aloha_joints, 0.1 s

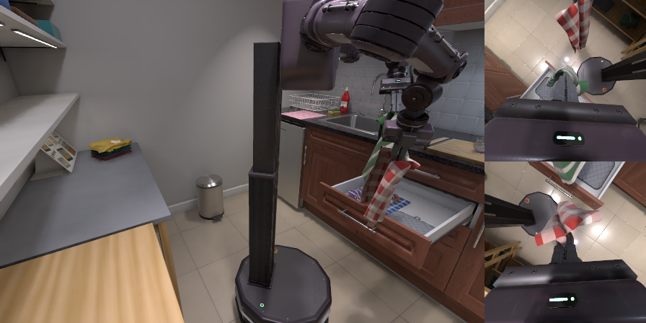R joints 67 74 -87 130 -65 -8 59, 326 -201 1077, 0 28 -96, 99 -13 -3, 5. L joints 72 59 -73 127 -68 5 57, 381 79 1181, 1 -51 -86, -99 13 -9, 2. Torso joints 946. Base. Camera 60 -954 1356, -26 88 -39, 96 27 -2
[1.256, 1.030, -1.281, 2.215, -1.187, 0.082, 1.001, 0.02, 1.170, 1.299, -1.527, 2.275, -1.143, -0.137, 1.026, 0.04, 0.946, 0.000, 0.000, 0.000]

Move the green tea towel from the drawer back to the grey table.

[1.257, 1.030, -1.281, 2.219, -1.187, 0.081, 1.004, 0.04, 1.170, 1.303, -1.527, 2.279, -1.141, -0.138, 1.027, 0.00, 0.946, -0.026, -0.003, -0.098]
